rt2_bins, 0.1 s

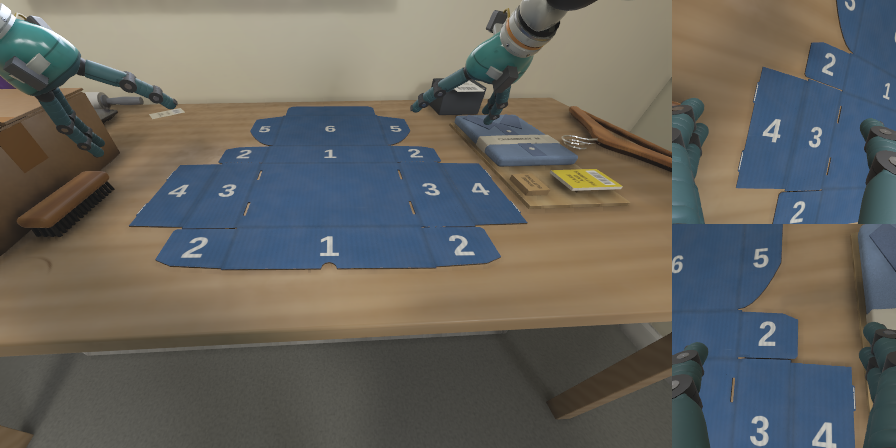R 711 -226 862, 57 15 -81, 9 -99 -13, 126, tips 0 -75 146, 12 74 147, -12 74 147. L 616 333 872, 43 -30 -85, 17 -90 41, 126, tips 0 75 145, 12 -74 147, -12 -74 147. Base. Head 0 42. Camera 192 0 1036, 74 0 -67, 0 -100 0

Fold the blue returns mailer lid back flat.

0 128 128 128 128 128 128 0 128 128 128 128 128 128 128 128 128 139 116 124 136 123 122 0 128 128 128 128 128 128 128 128 128 128 128 128 128 128
